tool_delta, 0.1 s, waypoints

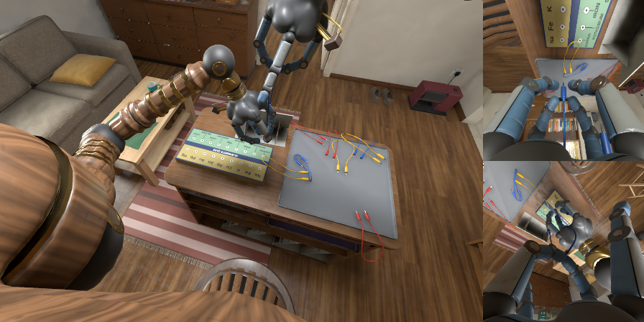R 85 309 491, -25 97 8, -92 -26 29, 0, tips 0 -7 164, 124 0 174, 0 8 164, -129 0 171. L 73 543 470, 46 88 -9, -41 30 86, 33, tips 0 26 179, 25 0 180, 0 -27 179, -27 0 179. Base. Camera 811, 0 83 55, 100 0 0

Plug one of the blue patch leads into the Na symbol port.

R500500500500500500501t500507494i505500497m500489492r499500499 L496497503504498502494t500497500i496500500m500504500r504500500 B500500500
